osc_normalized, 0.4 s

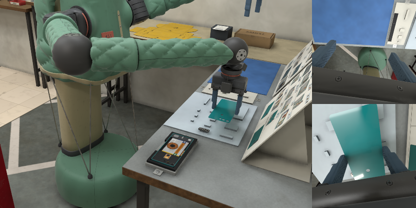R 824 -144 70, 0 0 -100, 98 17 0, 72. L 694 315 317, 0 0 -100, 0 -100 0, 110. Camera 1212 -1103 600, -52 72 -46, 80 60 3

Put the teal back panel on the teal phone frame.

[-0.110, -0.705, 0.007, 0.000, 0.000, -0.001, -0.28, -0.001, 0.001, 0.001, 0.000, 0.000, -0.001, -1.00]
